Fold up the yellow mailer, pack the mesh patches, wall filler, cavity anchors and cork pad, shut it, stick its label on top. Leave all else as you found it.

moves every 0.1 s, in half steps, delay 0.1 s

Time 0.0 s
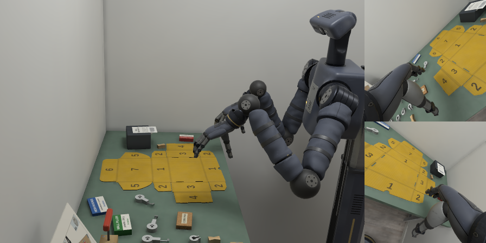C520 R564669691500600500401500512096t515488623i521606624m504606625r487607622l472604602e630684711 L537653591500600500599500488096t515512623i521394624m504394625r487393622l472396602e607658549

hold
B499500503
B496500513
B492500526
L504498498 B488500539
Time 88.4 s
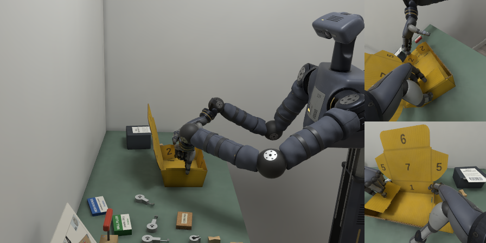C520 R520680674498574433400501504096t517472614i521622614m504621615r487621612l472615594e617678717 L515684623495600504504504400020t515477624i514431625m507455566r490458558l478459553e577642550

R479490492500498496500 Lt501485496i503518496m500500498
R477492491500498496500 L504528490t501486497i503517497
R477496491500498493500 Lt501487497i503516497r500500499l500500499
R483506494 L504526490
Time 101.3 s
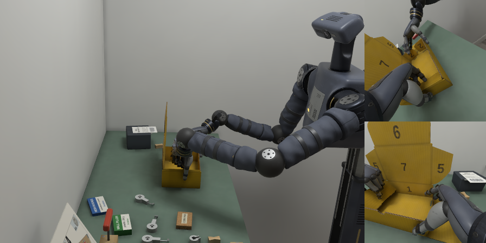C520 R517689671480574435402482510096t515491624i521600626m510607625r484602621l472598606e626682714 L513689620496600500503500400020t515477624i515430625m506456574r490459566l479460559e577641551

hold
hold
L499500495t501492498i501508498
L497498489t502479494i503520494m500500498r500500498l500500499
L498498487t503468488i505532488m500500497r500500497l500500497
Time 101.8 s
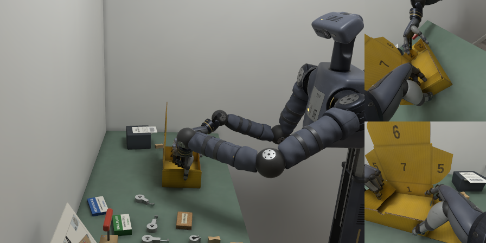C520 R517689671480574435402482509096t515491624i521600626m510607625r484602621l472598606e626682714 L514689619496600500503500400018t515476624i515429625m506456574r490459566l479460559e577641550

L498498487t503469487i505533486m500500497l501500497
Lt503471487m500500497r499500497
L499500495t503470487i504527488m500500497r499500497l501499498
Lm500500497l500500498
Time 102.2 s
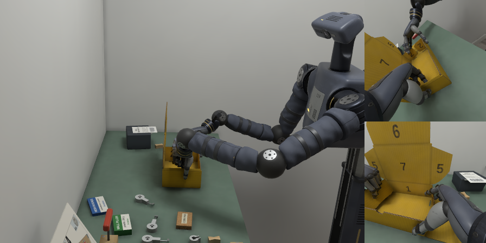C520 R517689671480574435402482509096t516491624i521600626m510607625r484602621l472598606e626682714 L513689617496600500503500400006t515468623i517439624m506455572r490459563l479460556e577641549

Li504528487m500500497r500500497l500500498
Lm500500497l500500498
hold
Lt504472488m500500497r500499498l500499498
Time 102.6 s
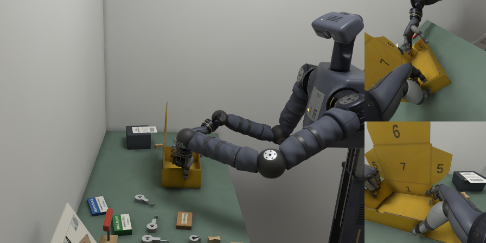C520 R517689671480574435402482509096t516491624i521600626m510607625r484602621l472598606e626682714 L513689617496600500503500400006t515467623i516438624m506454568r490460559l479460554e578641549

hold
hold
L499500497514500499500m500500498r500499498l500499499
L499500495531500500500
